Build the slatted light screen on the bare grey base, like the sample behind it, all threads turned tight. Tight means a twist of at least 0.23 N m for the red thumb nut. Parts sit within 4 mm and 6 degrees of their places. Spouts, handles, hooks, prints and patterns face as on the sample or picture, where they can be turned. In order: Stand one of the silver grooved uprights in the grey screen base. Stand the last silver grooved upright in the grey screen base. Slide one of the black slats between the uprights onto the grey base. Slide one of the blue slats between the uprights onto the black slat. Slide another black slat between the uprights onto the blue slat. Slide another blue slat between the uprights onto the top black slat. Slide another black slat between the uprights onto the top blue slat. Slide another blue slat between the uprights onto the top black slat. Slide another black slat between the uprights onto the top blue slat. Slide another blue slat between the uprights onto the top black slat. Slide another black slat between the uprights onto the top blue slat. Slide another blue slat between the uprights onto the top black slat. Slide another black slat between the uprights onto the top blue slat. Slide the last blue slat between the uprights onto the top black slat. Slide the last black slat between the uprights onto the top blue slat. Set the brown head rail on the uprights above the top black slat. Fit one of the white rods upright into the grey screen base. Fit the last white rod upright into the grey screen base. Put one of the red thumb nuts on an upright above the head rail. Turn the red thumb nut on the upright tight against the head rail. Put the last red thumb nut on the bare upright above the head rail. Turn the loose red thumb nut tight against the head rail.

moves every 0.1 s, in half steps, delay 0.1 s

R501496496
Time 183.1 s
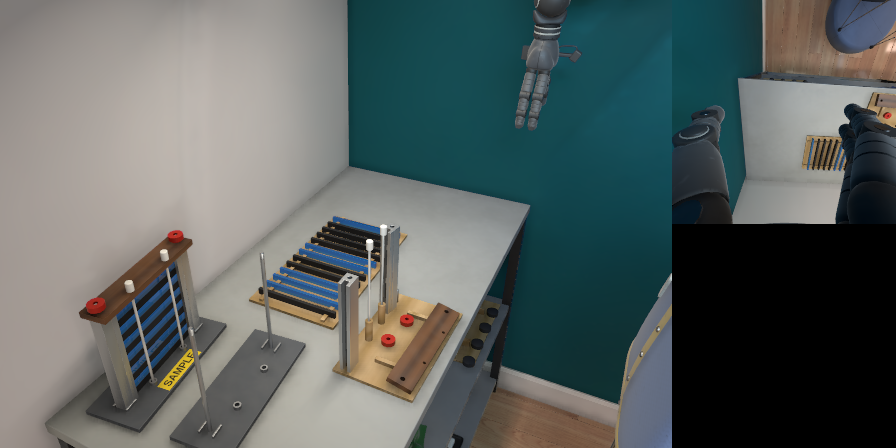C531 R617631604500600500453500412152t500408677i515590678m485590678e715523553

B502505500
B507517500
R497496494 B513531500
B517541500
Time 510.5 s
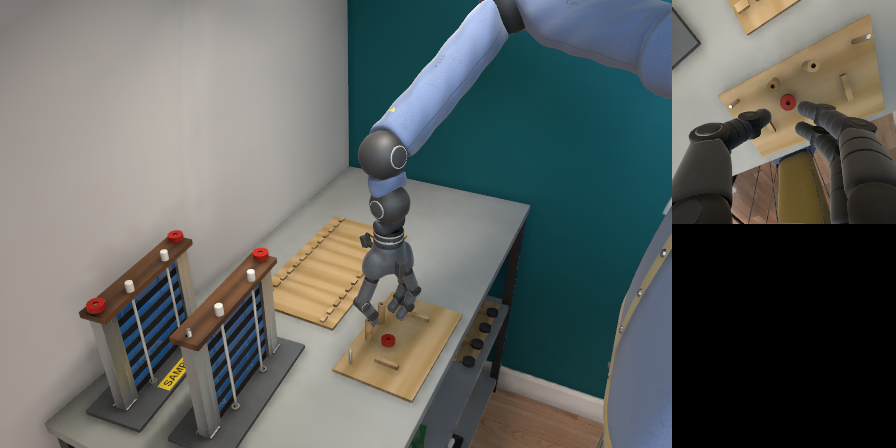C531 R517700491500600500586500551033t500471677i515527678m485527678e581558556

R502514498500498500500
hold
hold
hold
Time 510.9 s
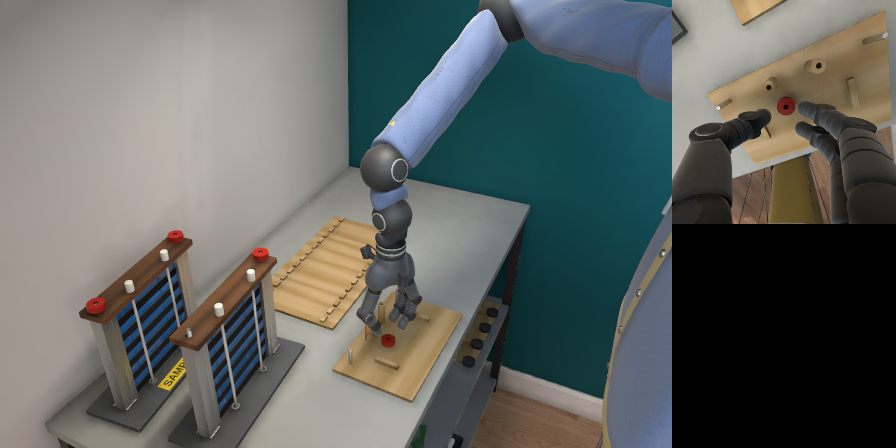C531 R518707491499600500583500556033t500471677i515527678m485527678e581561556

hold
hold
R500496498
hold
R500496498
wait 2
R502518498
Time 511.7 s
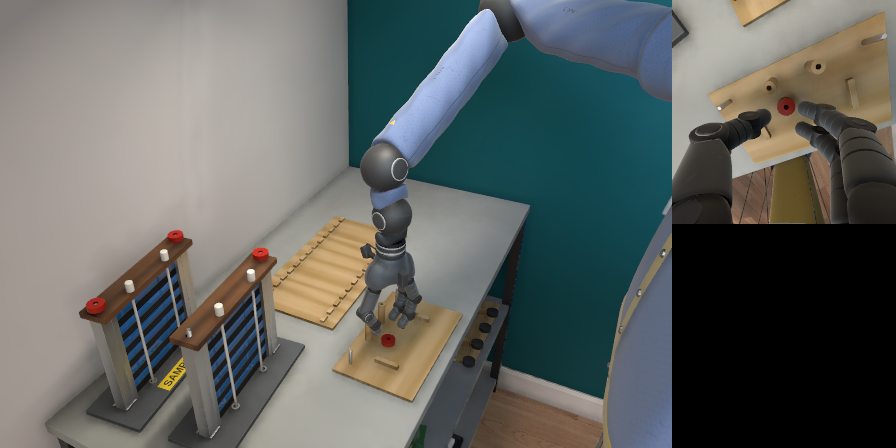C531 R518707491499600500583500556033t500471677i515527678m485527678e581561556

R500536498
R499540496
R499534496e504536499
R502526498e513538502
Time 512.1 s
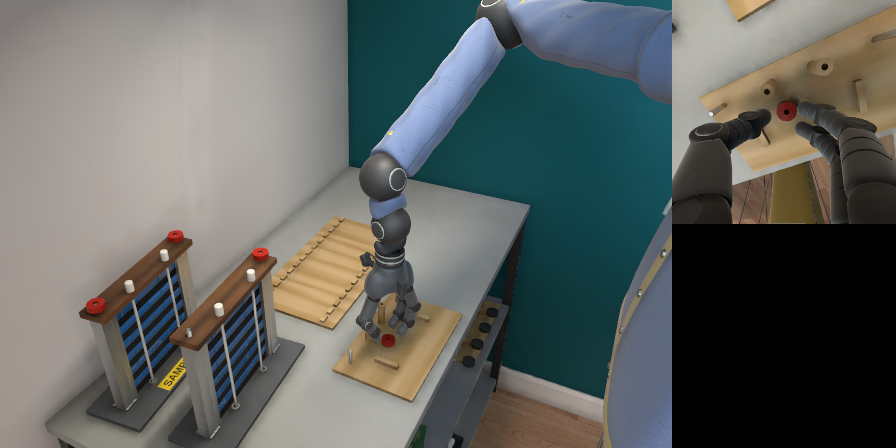C531 R518713491500600500583500556033t500471677i515527678m485527678e579565555

R504522497e515534503
R502510498e511520502
Re506510501
hold
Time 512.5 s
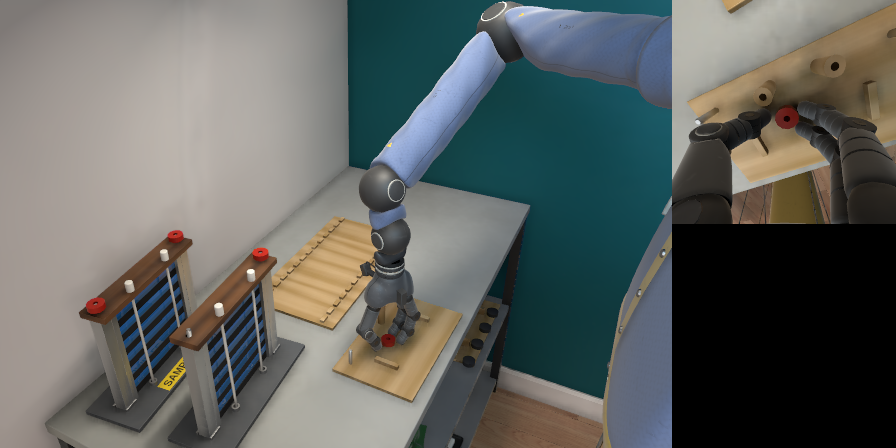C531 R518718491500600500583500556033t500471677i515527678m485527678e581572555

hold
Rt500504500i500496500m500496500
Rt500505500i500495500
Rt500505500m500495500
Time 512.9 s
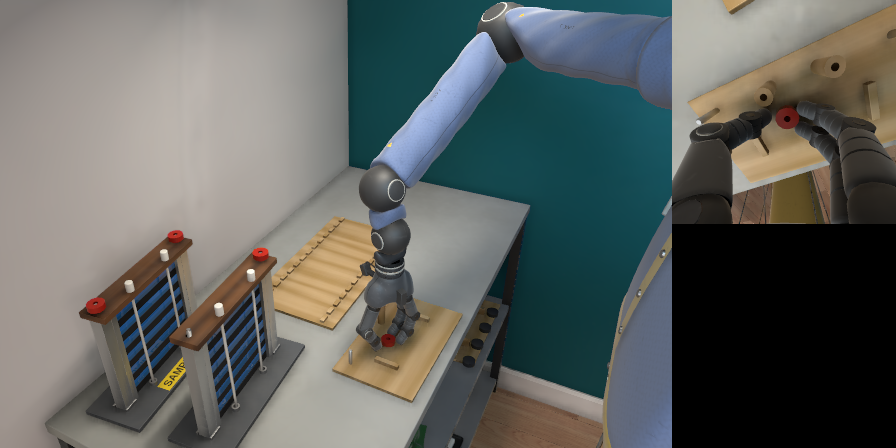C531 R518718491499600500583500556029t500473677i515525678m485525678e581572555

Rt500505500i500495500m500495500
Rt500505500i500495500
Rt500500499i500495500m500501500
Rt500504498i500497499m500497499
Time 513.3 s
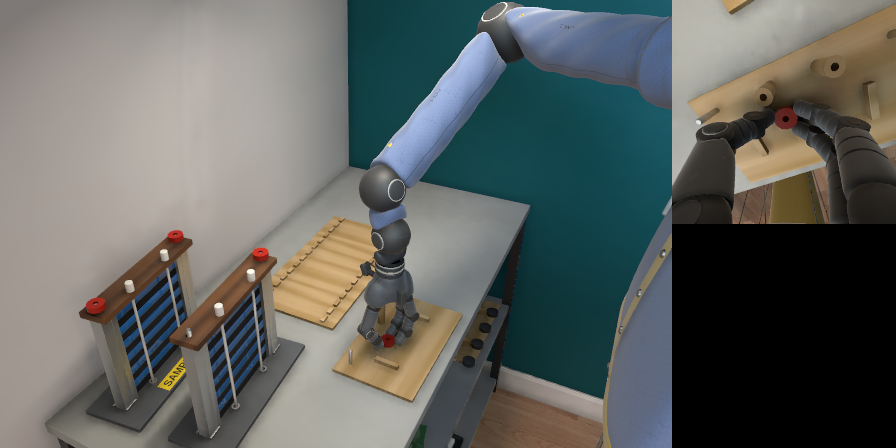C531 R518718491499600500583500556022t500477677i515521679m485522678e581572555

Rt500509497i500495498m500493498
Rt500510497
Rm500495498
Ri500494497m500494498
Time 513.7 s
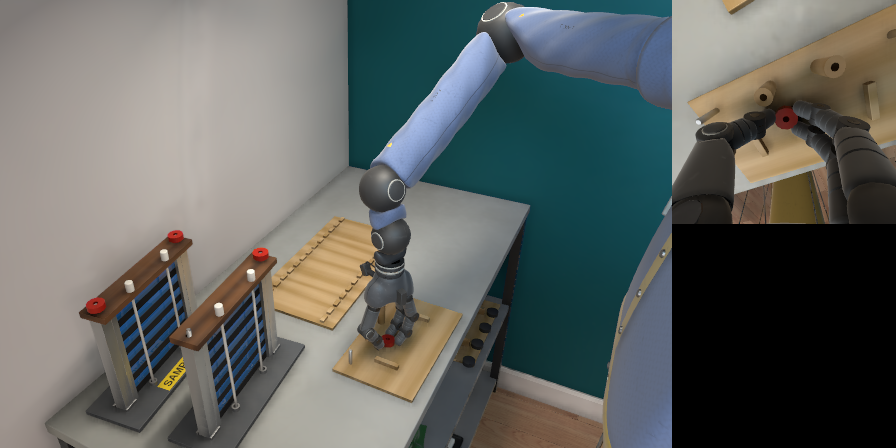C531 R518718491499600500583500556020t500478676i515521678m485521678e581572555

Ri500493497
Rm500493498
R502494498t500509497
R502474498
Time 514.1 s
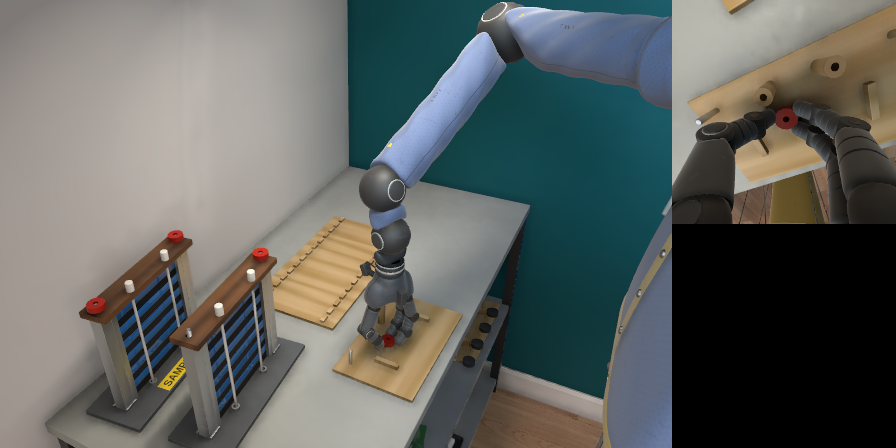C531 R518718491499600500583500556020t500478676i515521678m485521678e581572555

R499448496
R492420489500492500500
R483402477500480500500
R467398455502462500500t500511496i500492497m500492497e459436486
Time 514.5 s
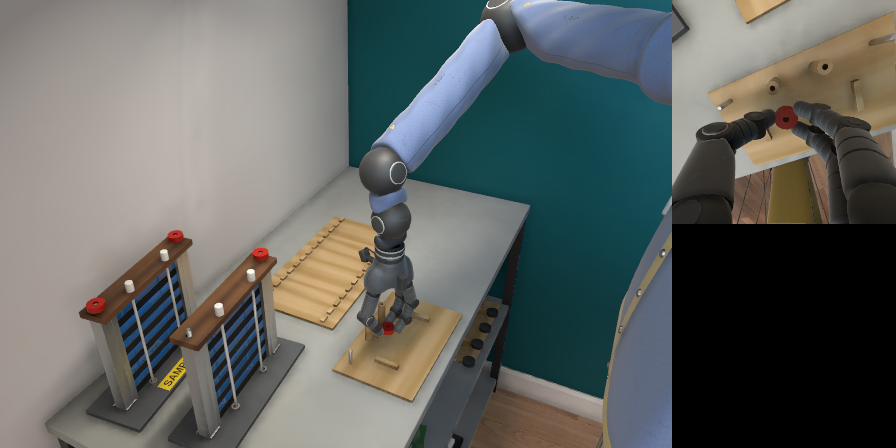C531 R517708491499600500582501557020t500479676i515521678m485521678e582567556

R451408436502444498500i500491497m500491497
R441414426502436498500
R439414426502434498500
R436414431500434500500e427442457
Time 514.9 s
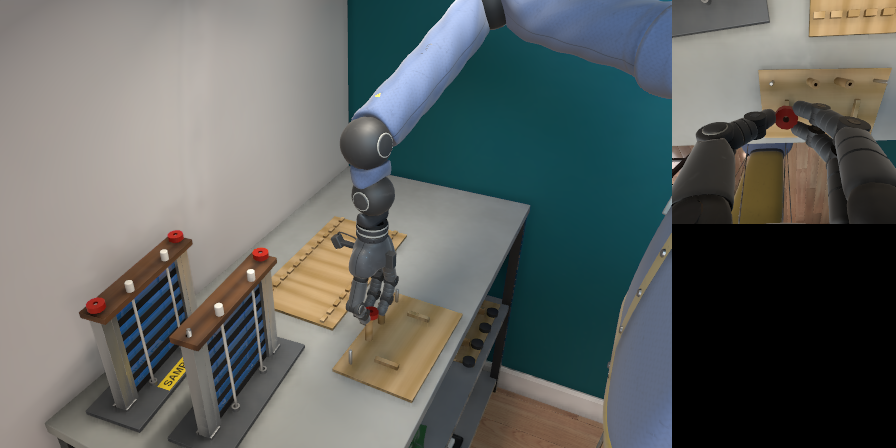C531 R506686477499600501551500586020t500479676i515521678m485521678e570553551

R430418434500434500500e430438456
R425422439500436500500e429440449
R418424443500436500500
R409428448500438500500
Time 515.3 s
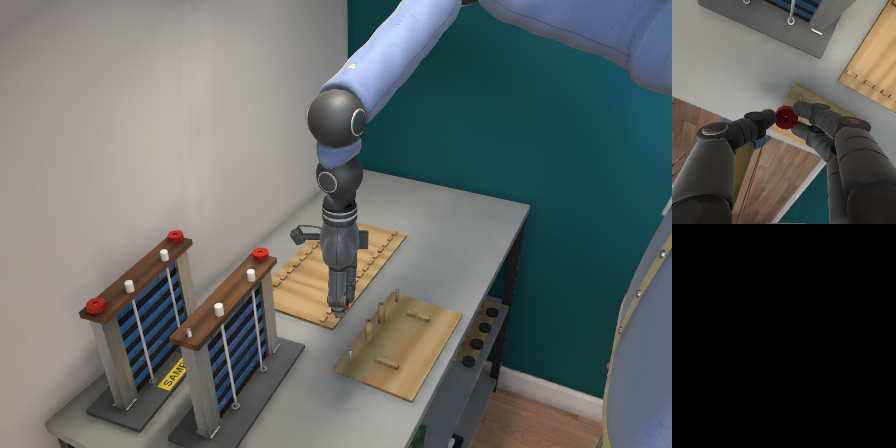C531 R491669464499600501505499600020t500479676i515521678m485521678e553540541

R405432451502438500500
R404434455502440500500
R401436454500442500500
R399442452500450502500
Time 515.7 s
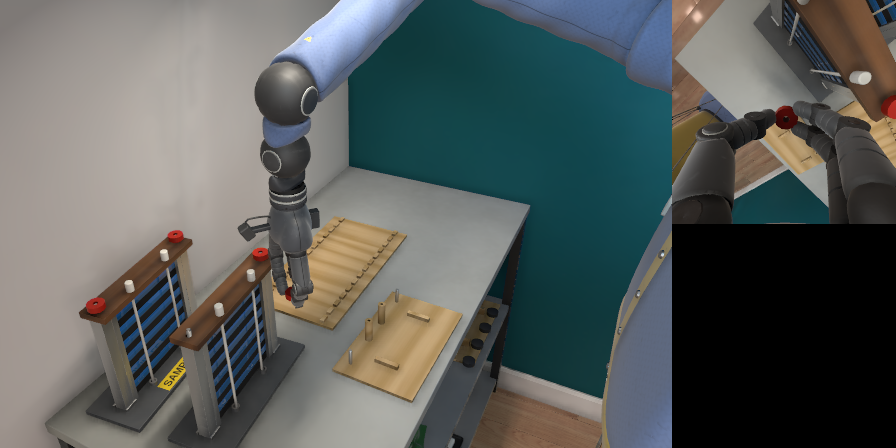C531 R470655454499600501460499592020t500479676i515521678m485521678e539529528

R399450450500460502500e439466428
R396458447500470502500
R400470446500480502500
R418492453500488502500
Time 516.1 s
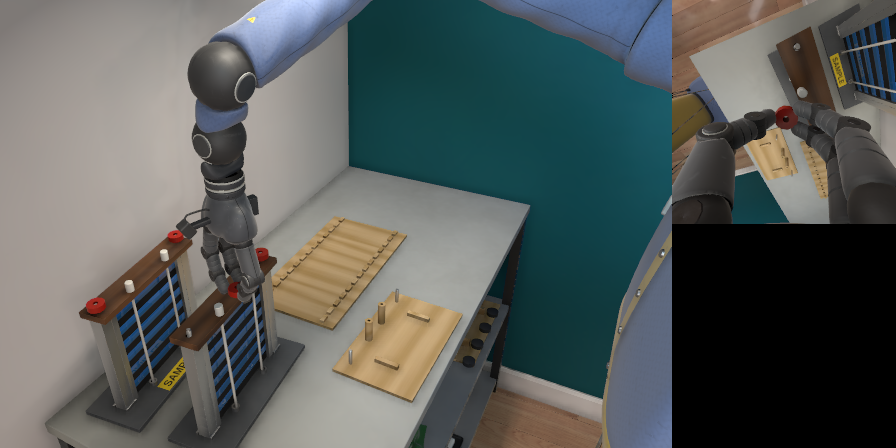C531 R450646445499600500438499578020t500479676i515521678m485521678e526521512

R438510465500492502500
R468528480
R488534492500498502500
R500524498
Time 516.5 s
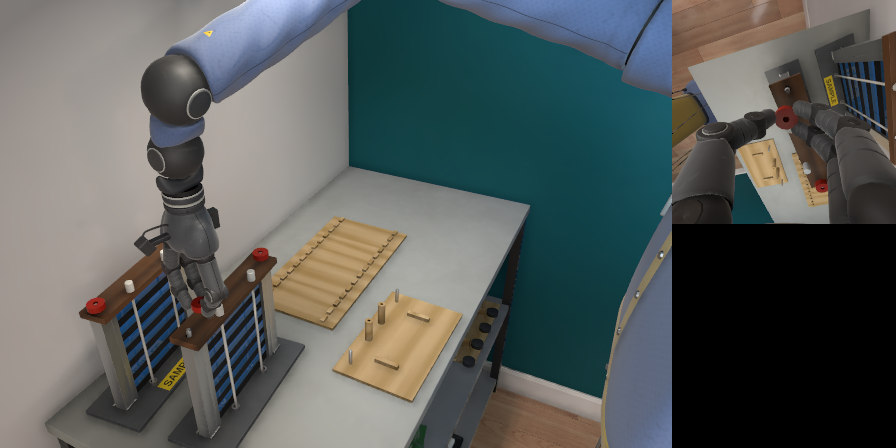C531 R436649437499600500433499574020t500479676i515521678m485521678e517523501

hold
hold
R501498496500500502500
R501498496
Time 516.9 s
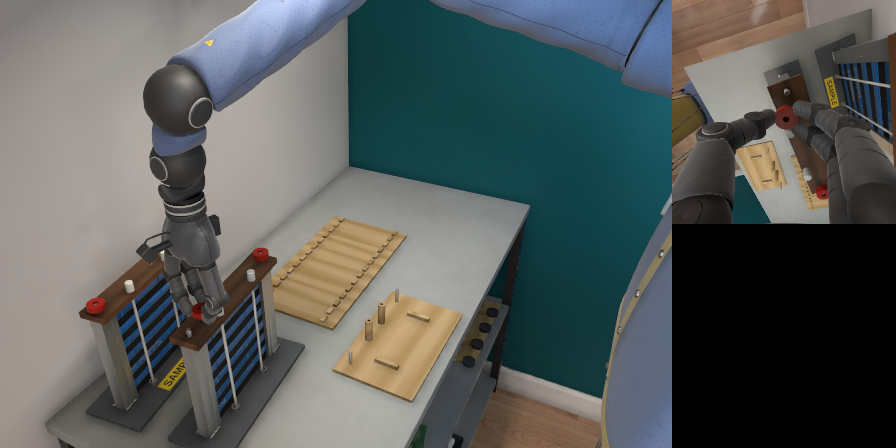C531 R436651438498600500432498573020t500479676i515521678m485521678e516525501

hold
hold
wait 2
R504498497
hold
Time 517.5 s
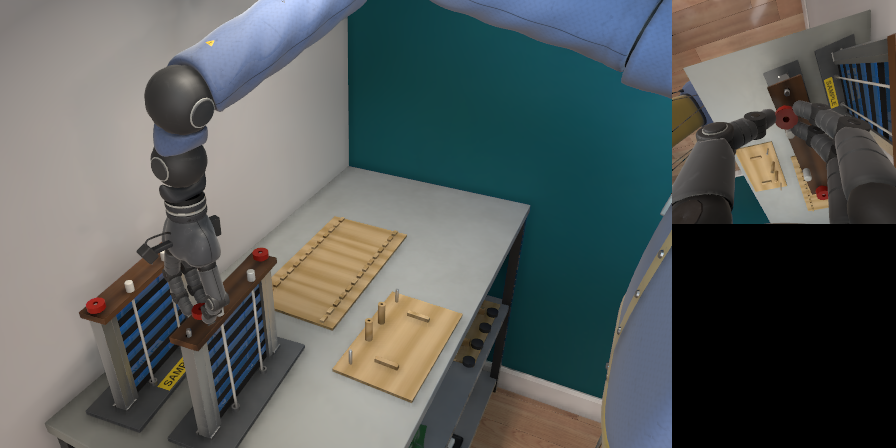C531 R436651438498600500432498573020t500479676i515521678m485521678e516525501

hold
hold
R487500486
R477504474
R476508472
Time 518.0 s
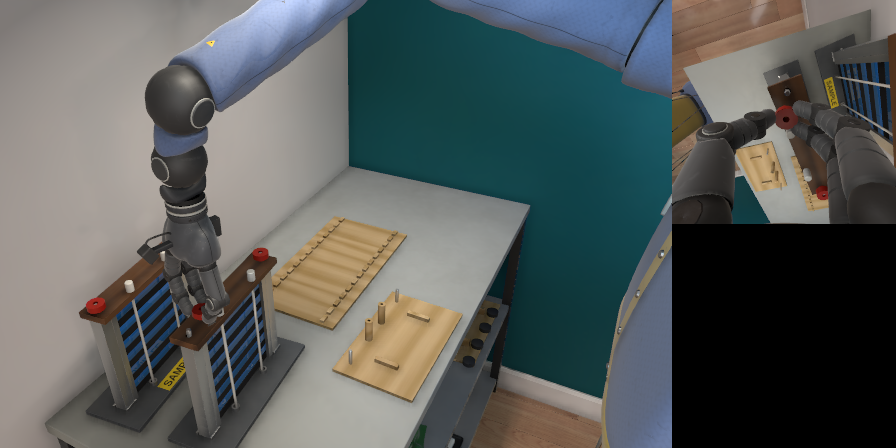C531 R435651437498600500432498574020t500479676i515521678m485521678e516525500

R482508479
R489508488
R497508494
R502508498
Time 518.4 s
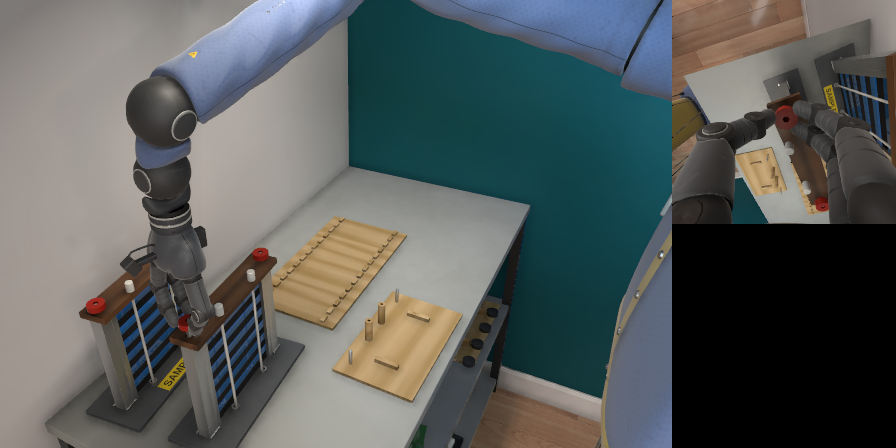C531 R431654433498600500432498574020t500479676i515521678m485521678e512527495

R502506498
hold
hold
hold
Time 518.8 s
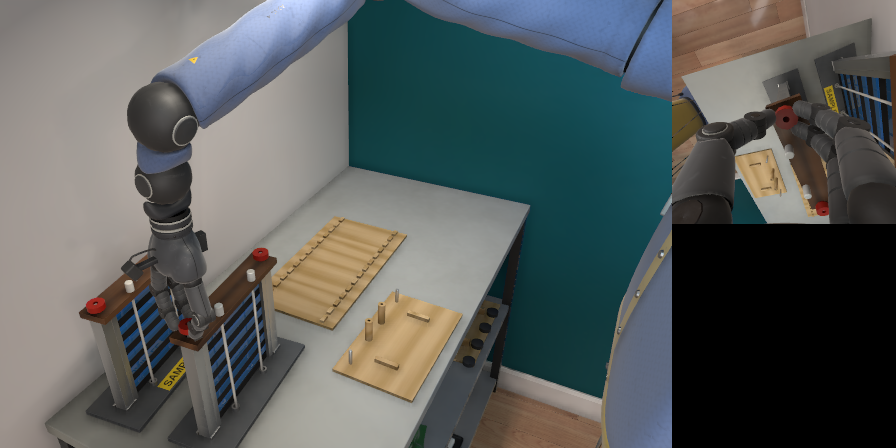C531 R431655433498600500432498573020t500479676i515521678m485521678e512528495

R501500496500544498500
R499502496497590496500t500509497i500493498m500493498
R500504498497606496500t500508497
R500502498500604498500i500494498
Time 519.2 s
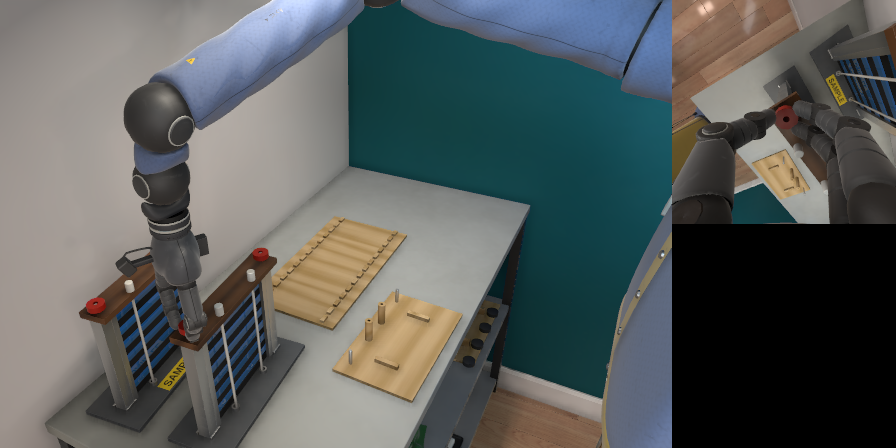C531 R431656433499600500459500591020t500479676i515521678m485521678e512533496

R500498498502604500500m500494498
R500498498502604500500
R500500498500602500500
R500498498500600500500t500508498e499532504
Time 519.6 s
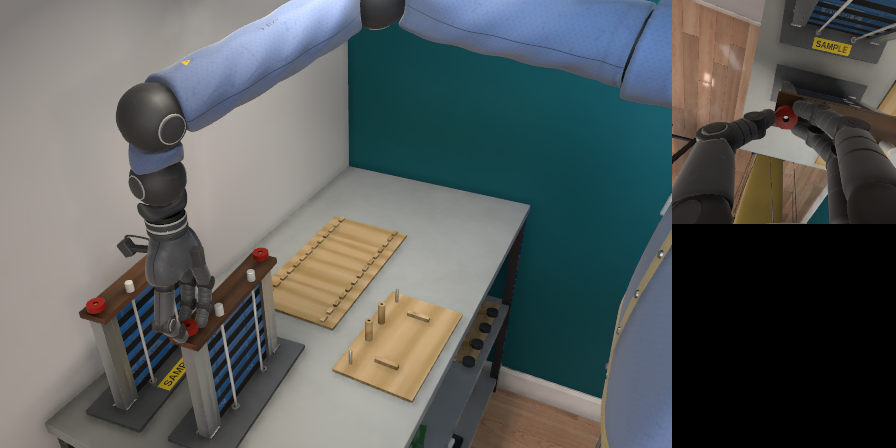C531 R430656433500600500525500597020t500478676i515521678m485521678e511541498

R500498500500600500500
R500498498500598500500i500495499
R500498500500598500500
R500498500502594500500
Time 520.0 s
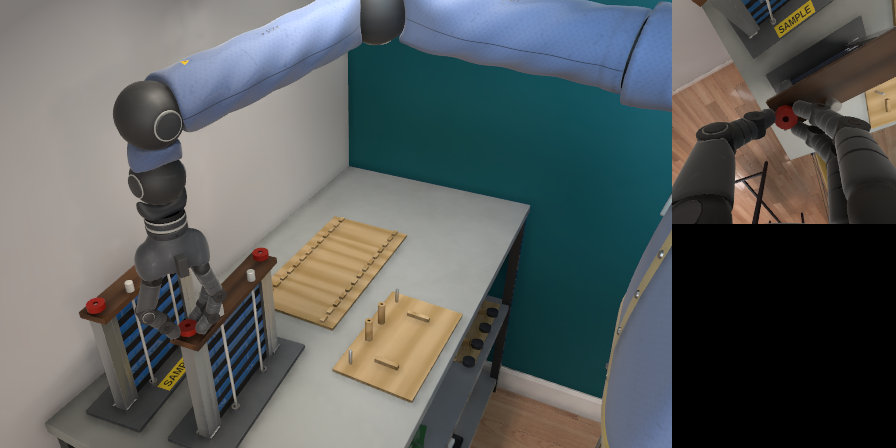C531 R430656433499600500588501547020t500478677i515520678m485520678e512547500

R502500500502592500500
R502500500500588500500e497494494
R502498500500588500500
R502498500500588500500e497504494
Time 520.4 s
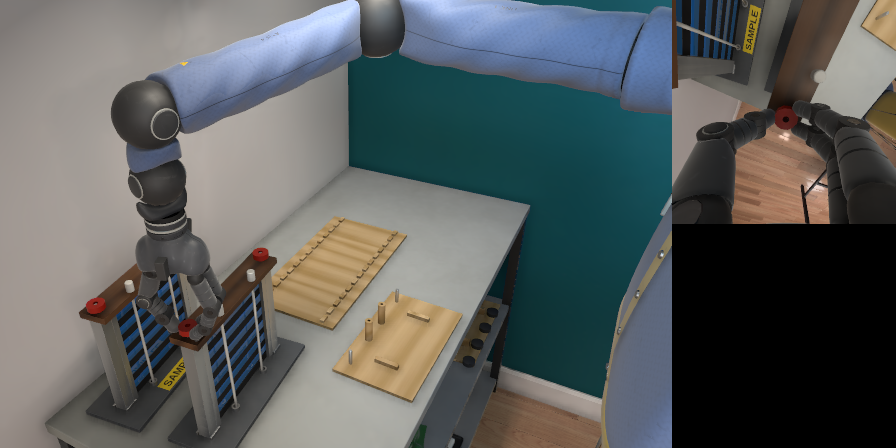C531 R430656434500600500598500481020t500478677i515520678m485521678e512551501

R502500500500588498500
R504498499500586498500e497494494
R504498499502586500500
R504498499502586500500e497510496
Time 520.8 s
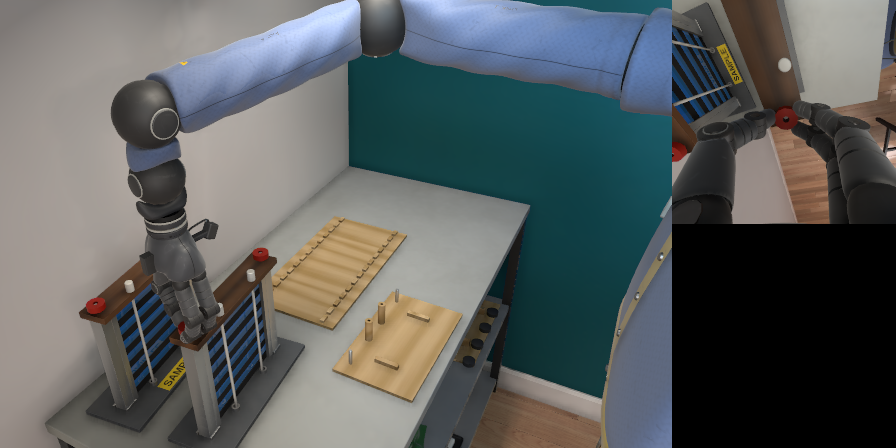C531 R430656434500600500572500431020t500478677i515521678m485521678e512551501

R504498497500588500500e500498500
R504500499500592500500e500488498
R504498497500596500500
R504498497500596500500e500512502
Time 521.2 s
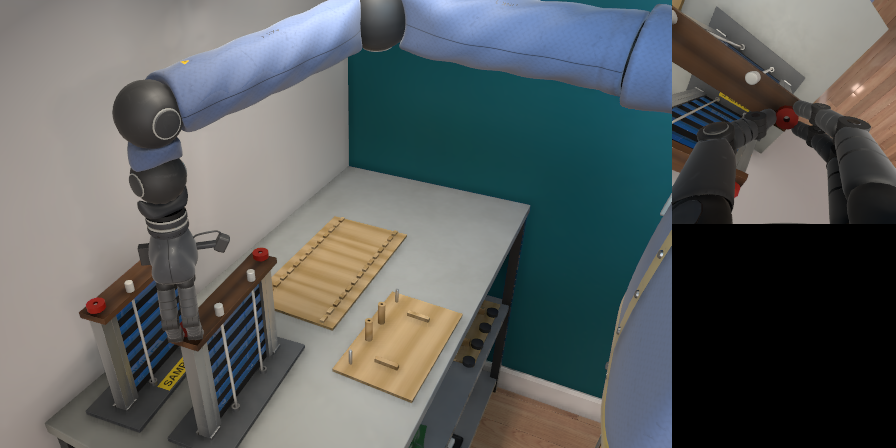C531 R430656434500600500516500401020t500479677i515521678m485521678e512549501

R504500497500592500500e497494494
R504498497500588500500
R503498495500588500500
R503500495500588500500e497500494
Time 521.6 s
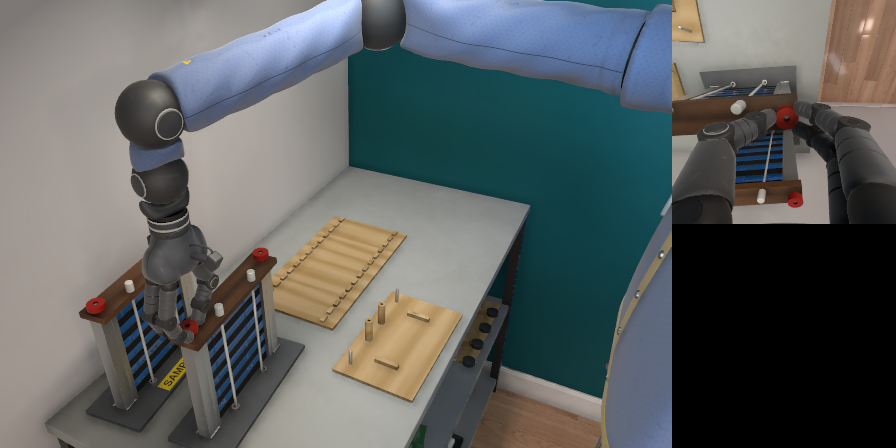C531 R431656434500600500442500418020t500479677i515521678m485521678e512550501

R503500495500588500500e497490494
R503498495500592500500
R501498496500596498500e498522498
R501500496500594498500i500493497e497508496
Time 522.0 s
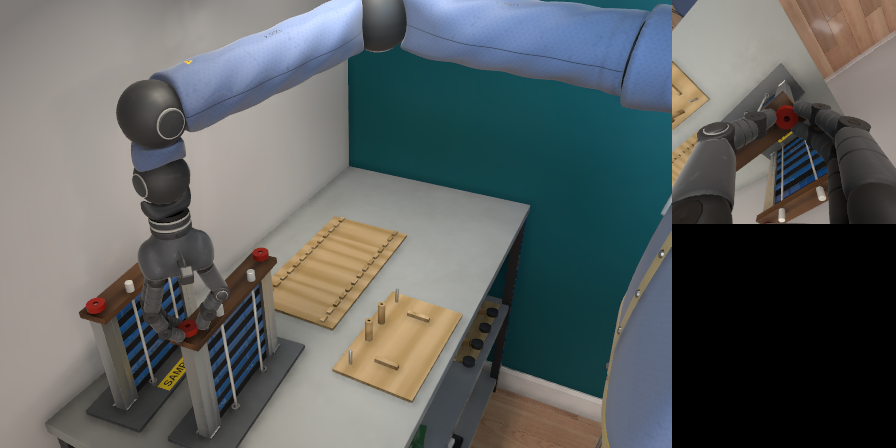C531 R431656434500600500407500463020t500479677i515521678m485522678e512551502

R501498496502590500500e497490494
R501498496502580500500
R501498496500548500500
R502498498500516500500
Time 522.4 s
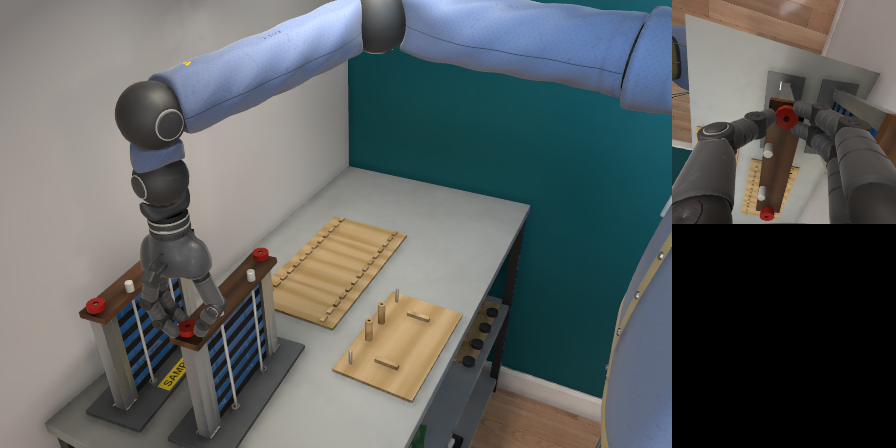C531 R431656433500600500407500536020t500479677i515521678m485521678e512551501

hold
Rt500506498i500494499m500494499
Rt500504498i500496499m500496499
R502498498500500500500t500501500i500499500m500499500
Rt500499500i500501500m500501500
Rt500498500i500502500m500502500
Rt500497500i500504500m500504500
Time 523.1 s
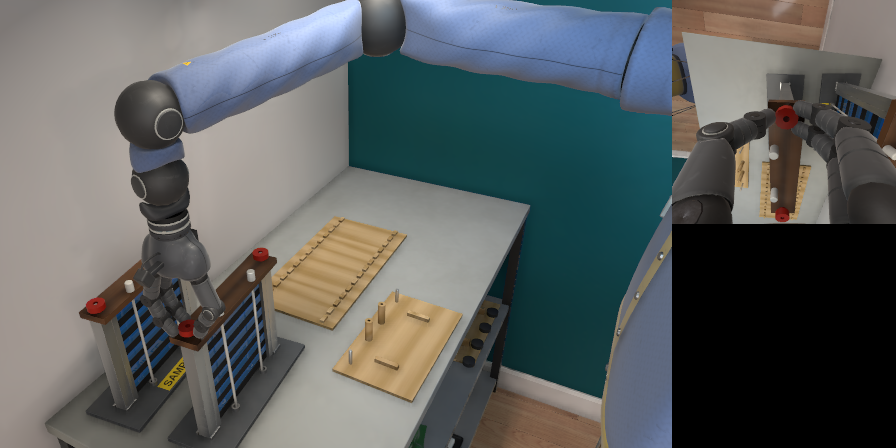C531 R431656433500600499410500543022t500478677i515522678m485522678e512552501

Rt500495500i500505500m500505500
Rt500494500i500507500m500506500
Ri500506500m500503500
Ri500501500m500501500
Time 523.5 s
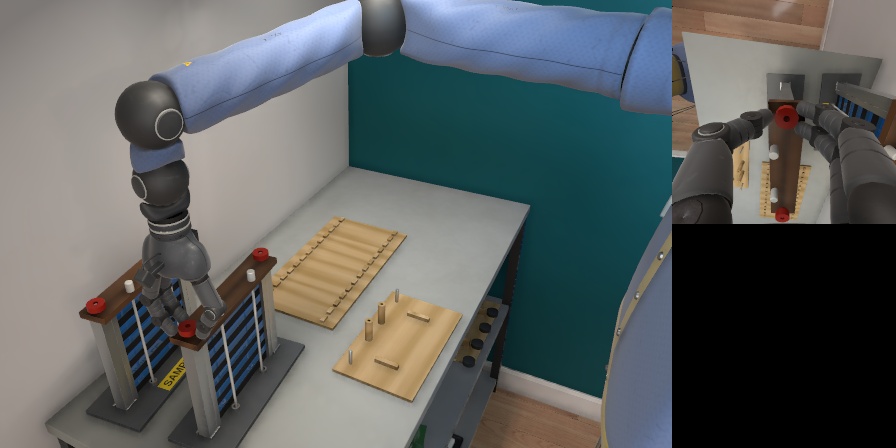C531 R431656433500600499410500543032t500473677i515527678m485527678e512552501

hold
R502496498500492500500e497482493
R502494498500458500500e495446487
R502488500500424500500
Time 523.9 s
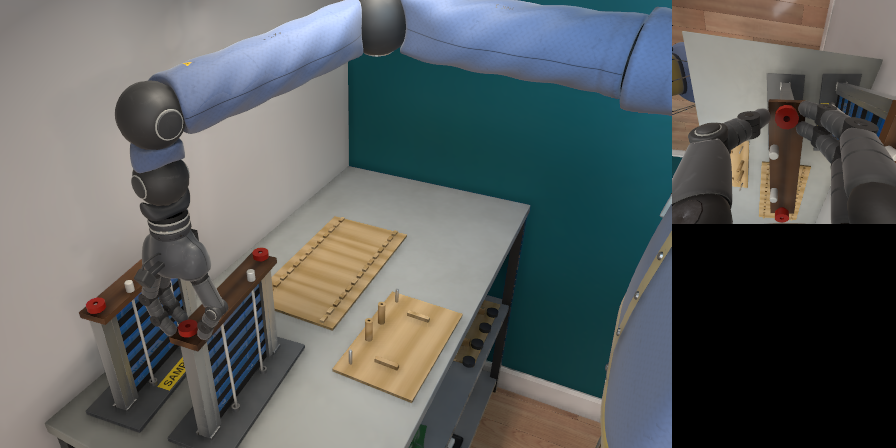C531 R431656433500600499409500541035t500470677i515528678m485528678e512550501

R502486500500412502500e499474494
R502492500500412500500e499488496
R502496500500412500500
R500496500500408500500
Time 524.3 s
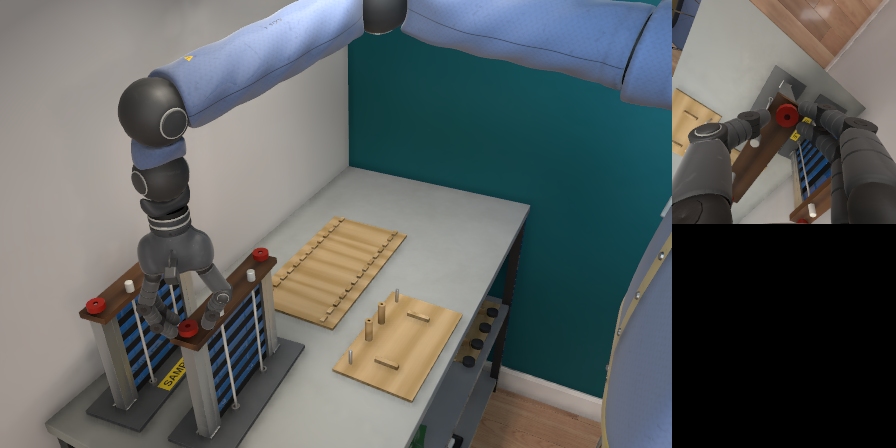C531 R432655434500600500402500482035t500470677i515528678m485528678e512542500

R500496498500402500500
R500496498500398500500e497466486
R500498498500398500500
R498496500500398500500
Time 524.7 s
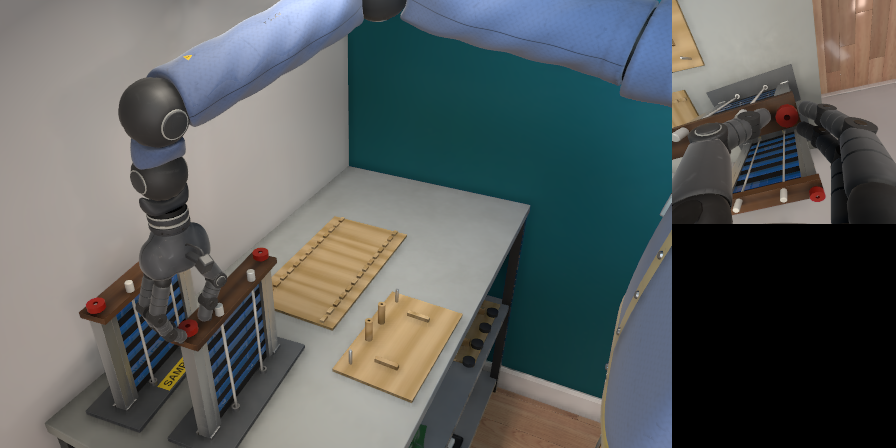C531 R431655434501600500437500422035t500470677i515528678m485528678e512536498

R500498498500398500500e497468482
R498498498500398500500
R499498496500400500500e495464476
R497496496500398500500
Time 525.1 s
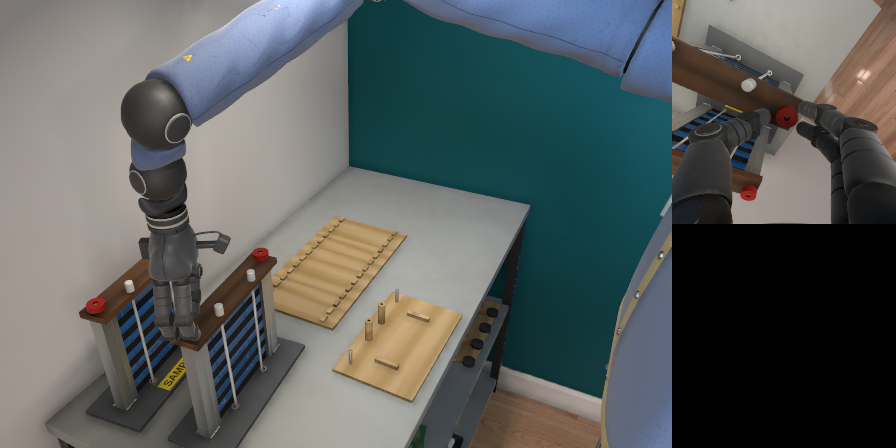C531 R431655434501600500507500400035t500470677i515528678m485528678e511528494

R499496496500398500500
R499498494498394500500e497462472
R499498496498394500500
R499496496500394502500
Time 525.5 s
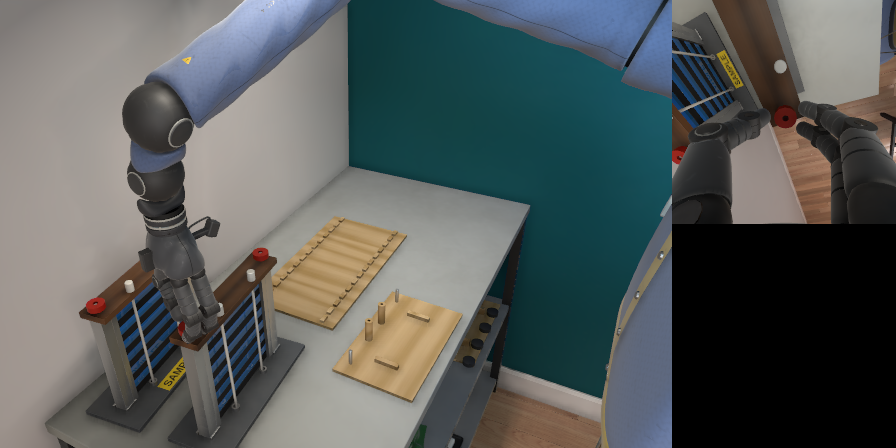C531 R430655434501600500567500426035t500470677i515528678m485528678e511519489

R501496494500394502500
R503498493500392500500e495462462
R503498495500394500500
R503498495500394500500
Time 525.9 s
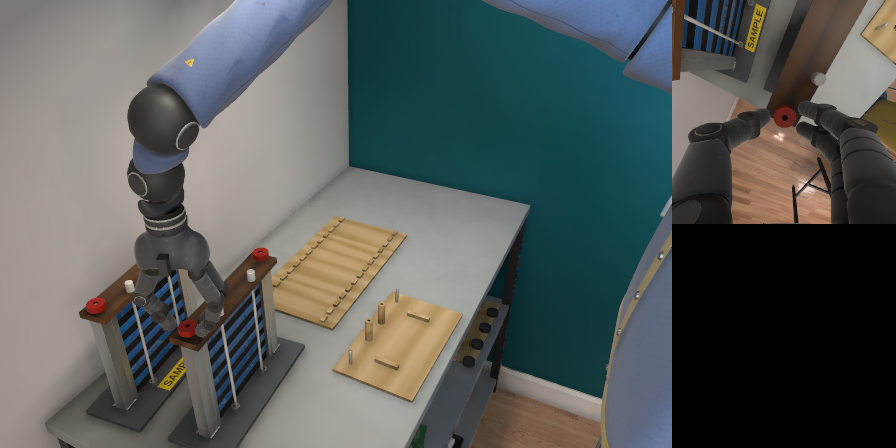C531 R430655434500600500600500506035t500470677i515528678m485528678e511509482

R503498495498392500500e498464456
R503496495498390500500
R503496495500388500500
R503496495500388500500
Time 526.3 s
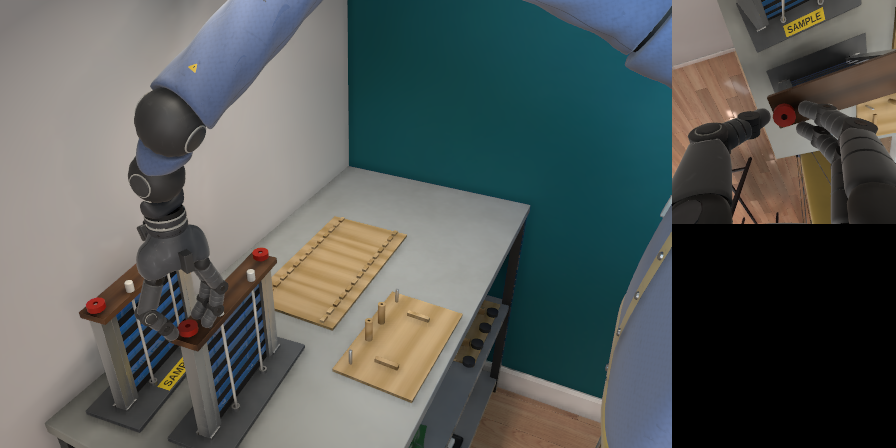C531 R430655433500600500573500569035t500470677i515528678m485528678e511500472

R504500497498390500500
R504504499498390500500
R504506497500394502500e493488463
R504506497500400502500e493502483
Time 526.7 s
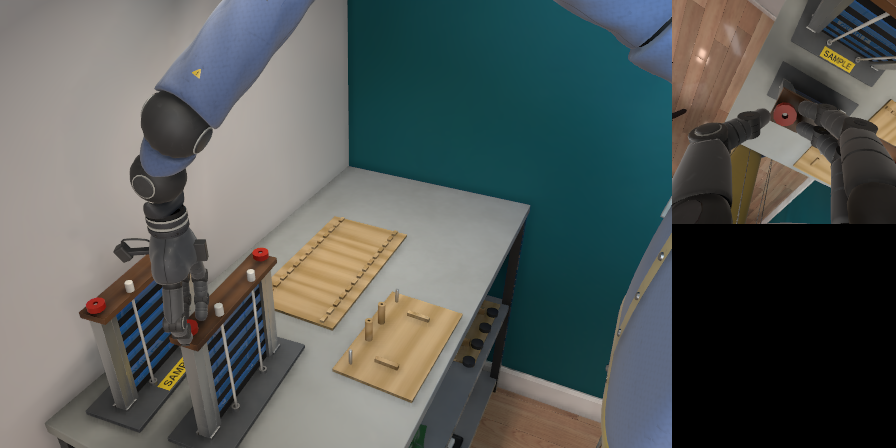C531 R431655433500600500488500599035t500470677i515528678m485528678e511493462

R504504497500428500500e494510499
R502502500500468500500
R502498500500492500500
hold
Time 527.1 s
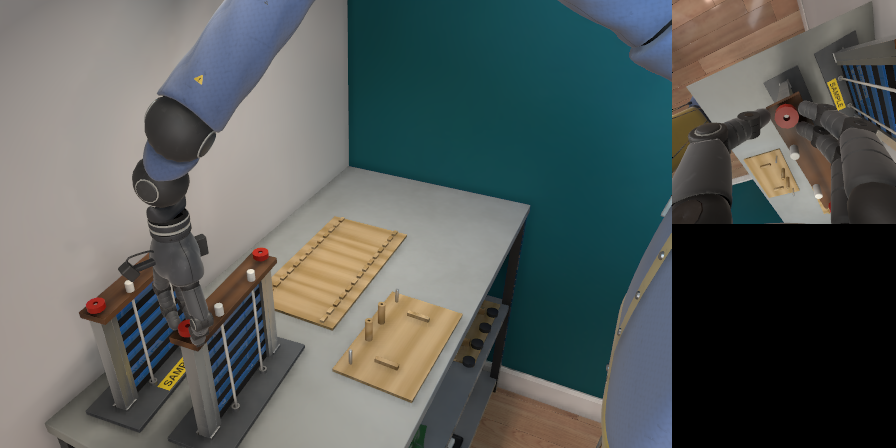C531 R431656433500600500441500581035t500470677i515528678m485528678e510492460

Rt500502500
Rt500506500i500495500m500495500
hold
Rt500506500i500495500m500495500
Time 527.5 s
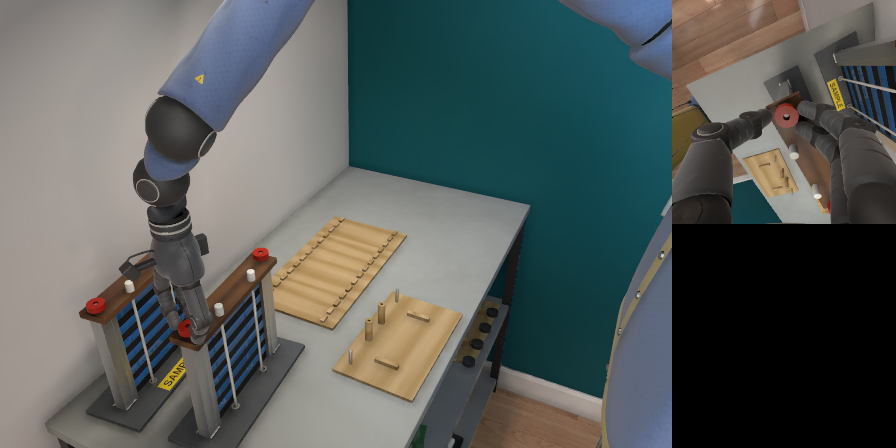C531 R431656433500600500440500580029t500474677i515526678m485526678e510492460

Rt500506500i500495500m500495500
Rt500501500i500501500m500495500
Ri500501500m500495500
Rm500495500
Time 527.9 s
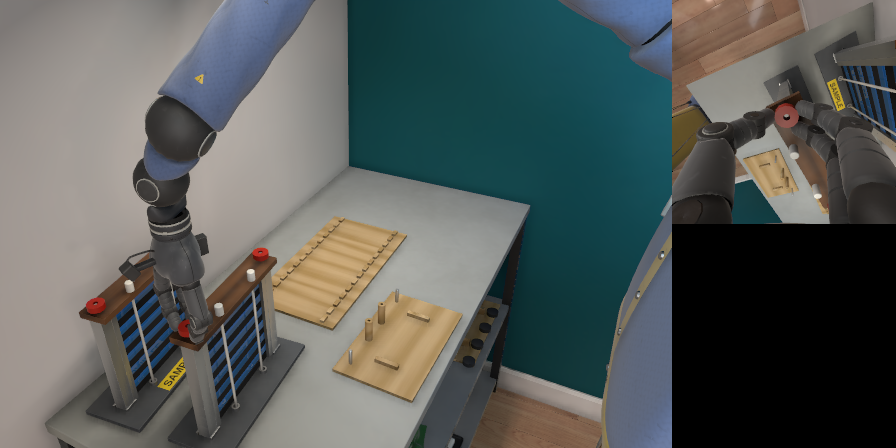C531 R431656433500600500440500580024t500476677i515525678m485520678e510492460

Rt500503499i500498500m500499500
Rt500507498i500496499m500498499
Rt500510497i500494498m500496498
R499498496500530500500t500508497i500495498m500496498
R497498494500574500500t500507498
R495498495500602500500i500496499
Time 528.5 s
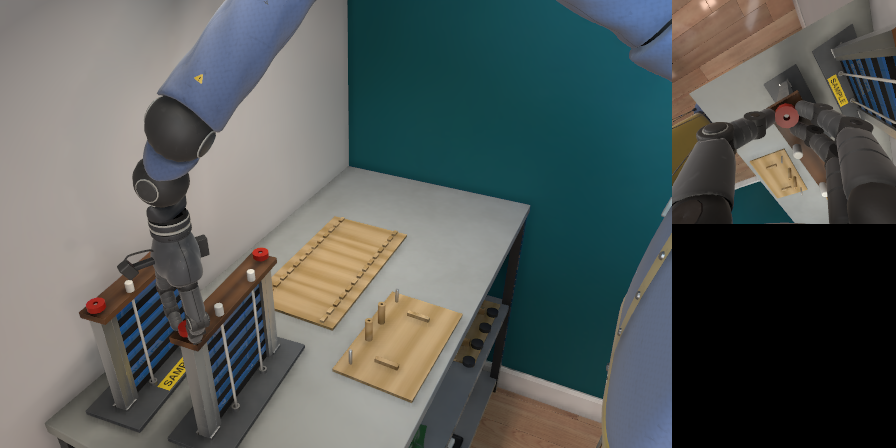C531 R431656433500600500447500585021t500478677i515524678m485519678e510493461

R495498497500610500500i500495499
R495498497500608500500t500509497m500495499e497564568
R493498497502606500500i500495499
R494498501502606500500m500495498
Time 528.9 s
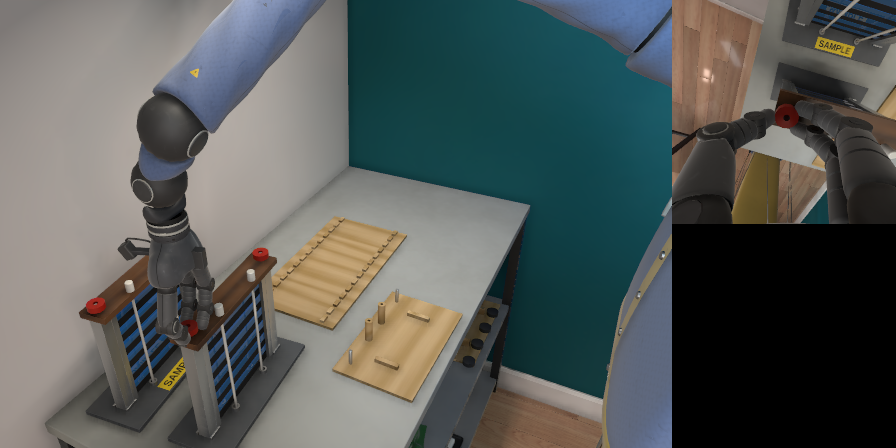C531 R431657432500600499521501598021t500478677i515523678m485519678e510502474

R496498501502608500500
R496498501502608500500
R498498502502610500500
R499498504502608500500
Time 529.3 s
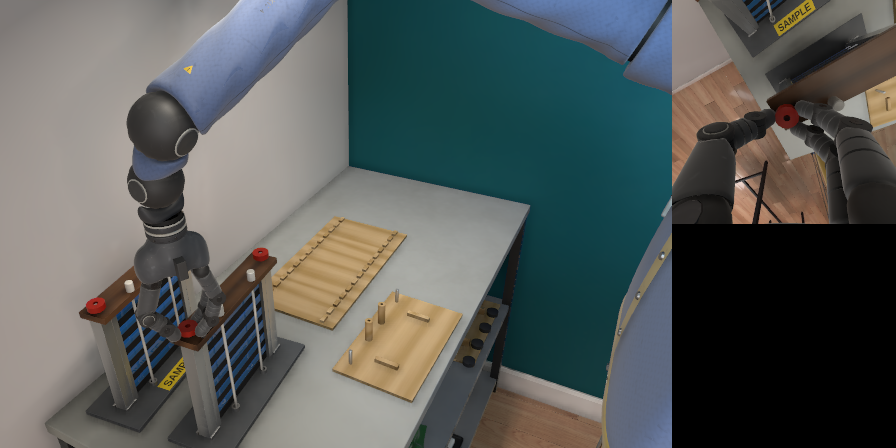C531 R430657432500600500589500546020t500478677i515523678m485519678e510513483

R501498504502608500500
R503498504502606500500e498546523
R503498504502604500500
R505498503502604500500
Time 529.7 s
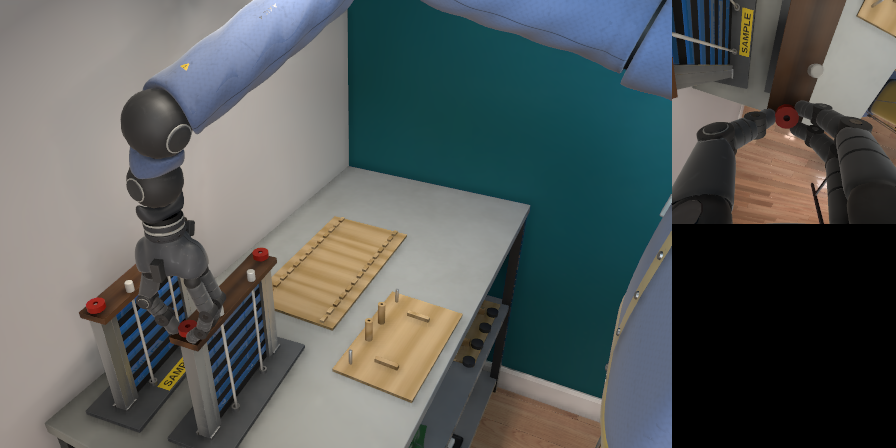C531 R429657433500600500598500479020t500478677i515523678m485519678e510523490

R505498503502598500500e500528512
R507498503500592500500
R506496501500588500500e500526510
R508498500500592498500
